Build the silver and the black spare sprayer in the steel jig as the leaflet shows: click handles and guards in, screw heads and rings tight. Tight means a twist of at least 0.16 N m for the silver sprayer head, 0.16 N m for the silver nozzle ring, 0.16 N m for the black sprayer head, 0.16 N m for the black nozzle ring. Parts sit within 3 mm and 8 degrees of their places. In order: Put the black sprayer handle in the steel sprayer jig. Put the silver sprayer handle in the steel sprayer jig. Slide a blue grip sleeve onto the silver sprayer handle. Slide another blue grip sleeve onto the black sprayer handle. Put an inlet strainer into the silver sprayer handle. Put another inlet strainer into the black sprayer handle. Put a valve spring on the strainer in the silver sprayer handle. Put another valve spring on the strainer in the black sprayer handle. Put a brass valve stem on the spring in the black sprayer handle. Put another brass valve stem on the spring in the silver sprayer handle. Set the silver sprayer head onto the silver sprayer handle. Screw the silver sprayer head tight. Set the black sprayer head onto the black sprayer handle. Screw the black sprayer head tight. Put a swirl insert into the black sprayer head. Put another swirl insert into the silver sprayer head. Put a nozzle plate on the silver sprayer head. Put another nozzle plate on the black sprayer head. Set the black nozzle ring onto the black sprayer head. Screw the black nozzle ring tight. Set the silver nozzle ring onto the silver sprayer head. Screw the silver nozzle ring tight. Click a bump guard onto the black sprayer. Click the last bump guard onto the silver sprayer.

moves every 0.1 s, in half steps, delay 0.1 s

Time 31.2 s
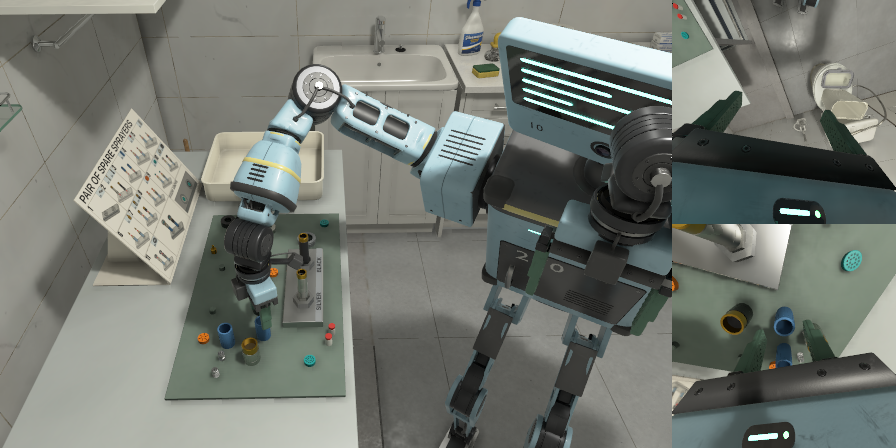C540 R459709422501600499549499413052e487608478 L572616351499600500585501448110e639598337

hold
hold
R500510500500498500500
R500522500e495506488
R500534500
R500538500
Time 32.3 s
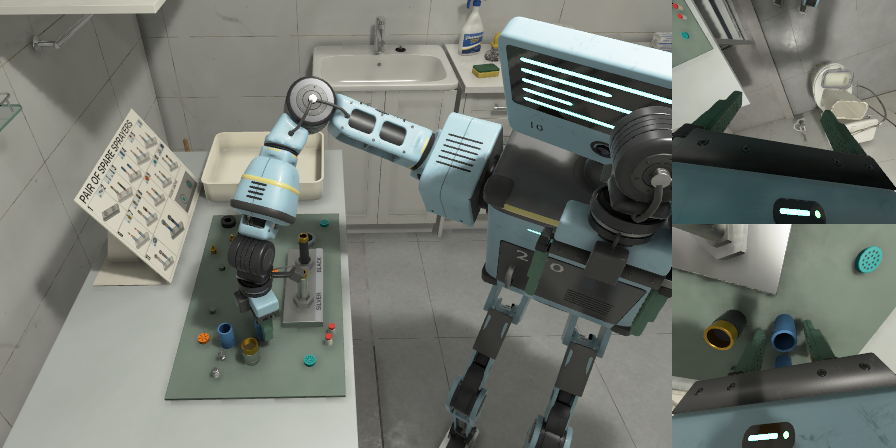C540 R459718422501600499549498413052e484612475 L572617351499600500585501448110e639598336

R500502500500500500474
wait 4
R500500500500500500495
hold
hold
R501484501
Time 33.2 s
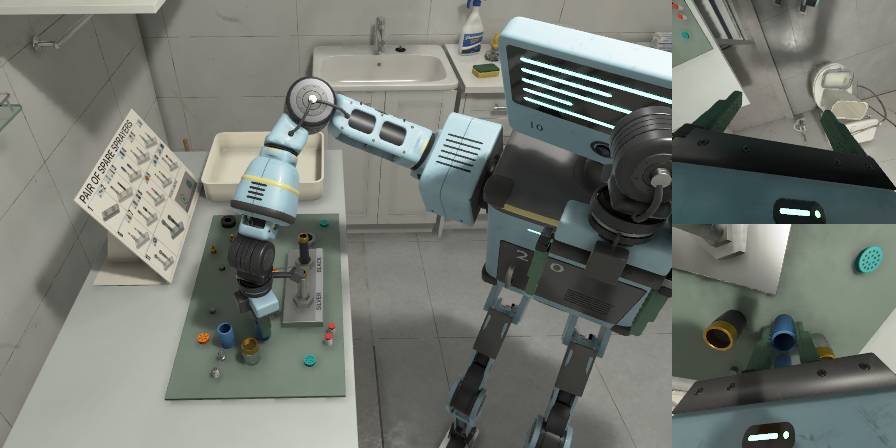C540 R459718422501600499549498413030e484612475 L572616351499600500585501448110e639598336

R503464503
R508436509
R516416515e531452537
R527408524e541444544
R537412537e547446552
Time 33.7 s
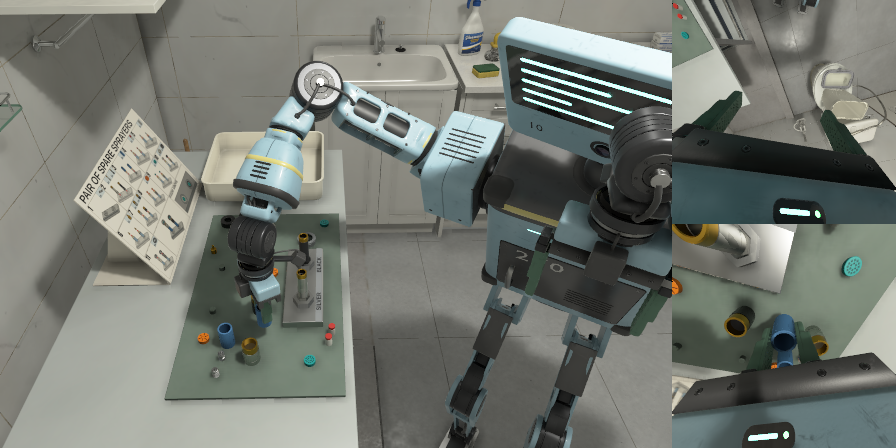C540 R460708424501600498549498413030e489606481 L572617351499600500585501448110e639598336

R546420547e554448559
R553432555501498499500e561452561
R556450555e559460555
R552470550e553470546
R539488540e538480533
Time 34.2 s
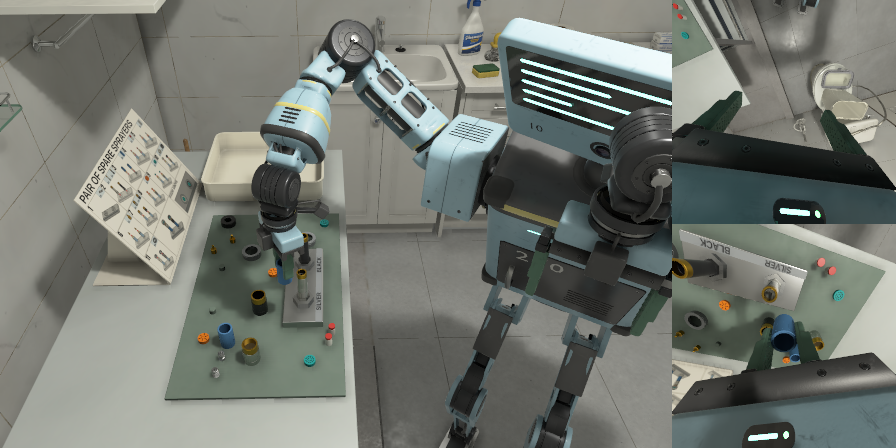C540 R473686436500600498550499414030e504592496 L572617351499600500585501448110e639598337

R526504528e523490519
R514510515e510496507
R507512507e500500503
R503508503e497500500
Re499500499
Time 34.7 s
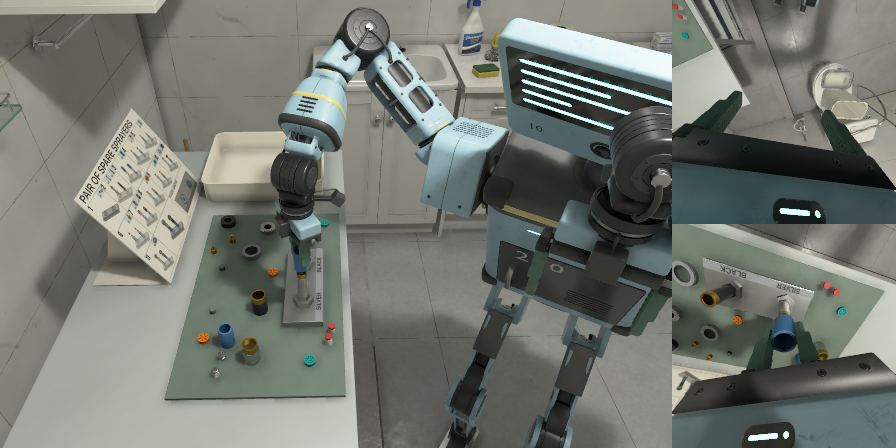C540 R480686443501600499550499414030e509590501 L572617351499600500585501448110e639598337

hold
hold
hold
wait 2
R499508499
R499516499
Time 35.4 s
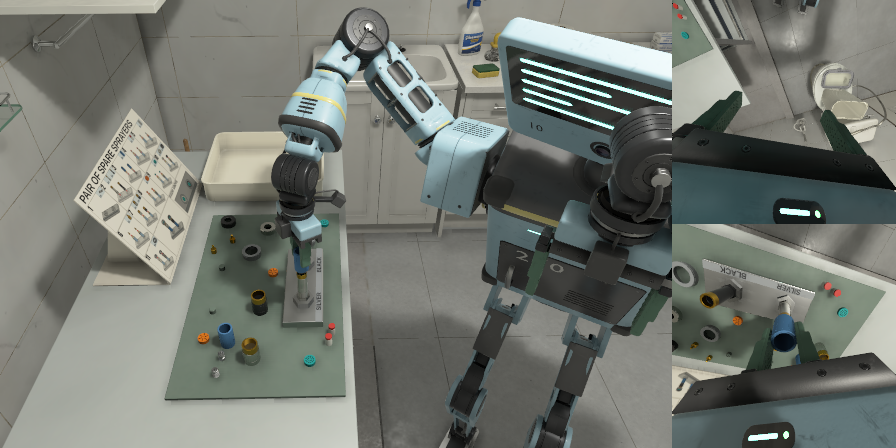C540 R480687443501600499550499414030e509590501 L572616351499600500585501448110e639598337

R500514500
R500508500
R499504499
hold
R500502500
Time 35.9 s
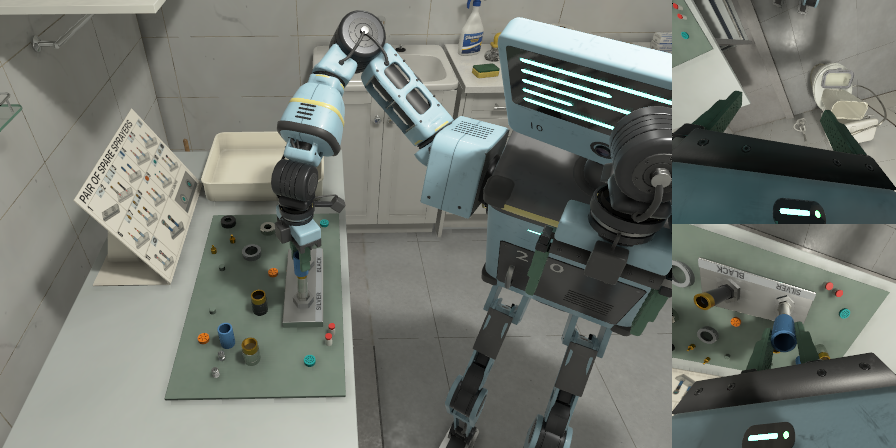C540 R480689443501600499550499414030e508591500 L572616351499600500585501448110e639598337

R503500500
R503500503
R500500503
R499502501
R500504500
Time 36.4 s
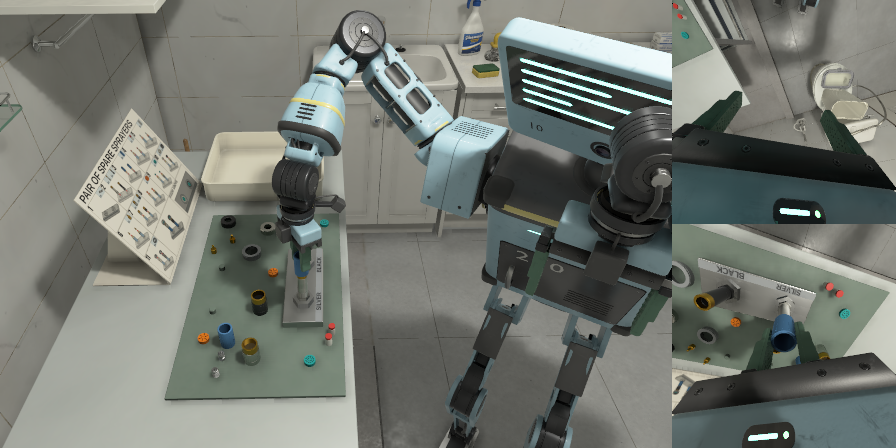C540 R480690443501600499550499414030e508591500 L572616351499600500585501448110e639598337

hold
hold
hold
R500512500
R500528500
R499542501
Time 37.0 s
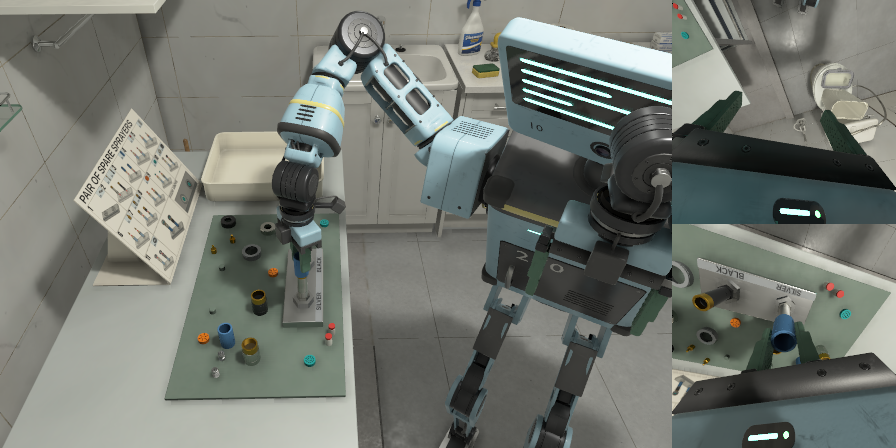C540 R480691443501600499550499414030e507591500 L572616351499600500585501448110e639598337

R499552501
R500554500
R500550500
R499538501e481512482
R500524503
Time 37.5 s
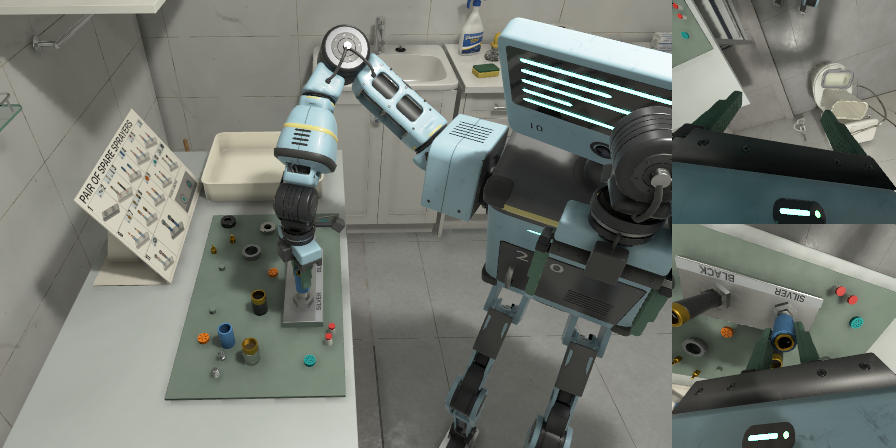C540 R480703443501600499550498414030e500597496 L572617351499600500585501448110e639598337

R501512501
hold
hold
hold
R499500501500500500522
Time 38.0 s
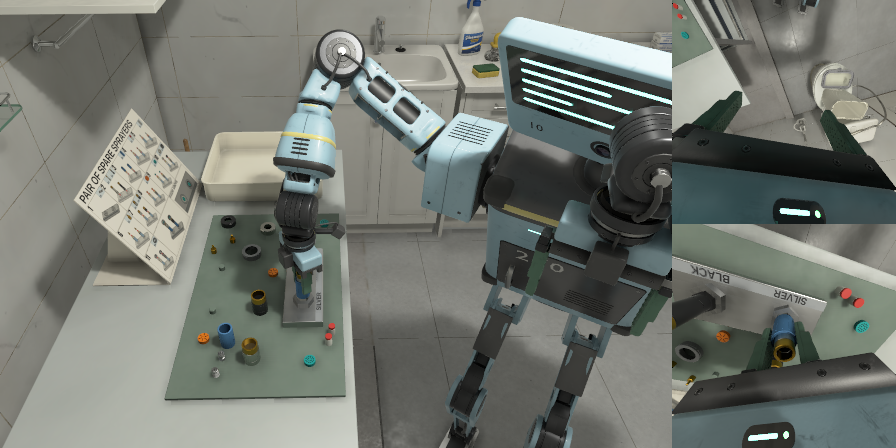C540 R480707443501600499550498414030e498597495 L572617351499600500585501448110e639598336

hold
hold
hold
hold
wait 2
R500486500500496500500
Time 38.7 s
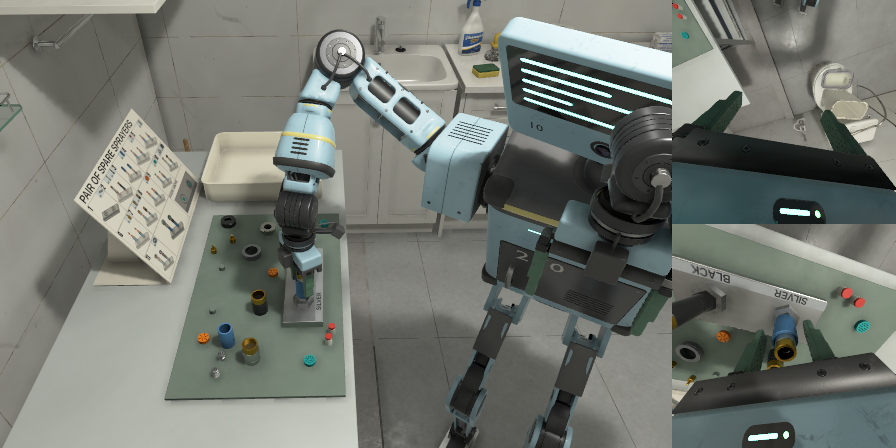C540 R480707443501600499550498414052e498598495 L572616351499600500585501448110e639598337

R500474500500494500500
R499472499500494500500
R496474496500496500500
R482472487500494500500
R466472477500490500500
